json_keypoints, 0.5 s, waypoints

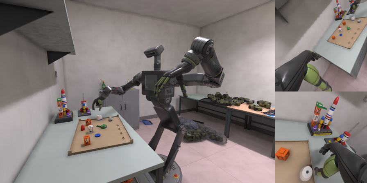R 484 -353 107, 19 13 -97, 58 -82 1, 54, tips 15 15 124, 23 83 125, 6 85 125, -10 40 65, -21 39 58. L 442 501 364, 1 -1 -100, -76 65 -1, 96, tips 15 12 123, 21 -106 124, 4 -106 125, -13 -107 122, -28 -104 102. Base. Camera 873 838 459, -59 -79 -15, -80 60 0
{"right": {"points": [460.9, -368.4, 223.5, 462.8, -322.9, 106.4, 505.3, -383.4, 107.0], "thumb": [15.5, 14.9, 124.3], "index": [23.4, 82.9, 125.4], "middle": [6.1, 84.7, 125.0], "ring": [-9.7, 40.3, 64.8], "little": [-21.0, 39.4, 58.3]}, "left": {"points": [441.1, 502.1, 484.1, 397.8, 538.4, 363.4, 486.2, 463.3, 364.8], "thumb": [15.1, 12.0, 123.1], "index": [21.1, -105.7, 124.2], "middle": [4.0, -106.2, 125.3], "ring": [-12.5, -106.9, 121.5], "little": [-28.1, -104.4, 102.2]}, "base": [0.0, 0.0, 0.000]}

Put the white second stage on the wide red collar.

{"right": {"points": [458.8, -327.9, 203.6, 449.9, -280.2, 86.4, 505.0, -340.9, 86.2], "thumb": [15.0, 7.9, 124.2], "index": [23.4, 84.7, 125.3], "middle": [6.2, 85.2, 125.5], "ring": [-9.8, 40.6, 66.4], "little": [-20.5, 39.4, 59.3]}, "left": {"points": [440.9, 502.2, 484.3, 397.7, 538.5, 363.6, 486.1, 463.4, 365.0]}, "base": [-0.1, 0.1, 0.000]}
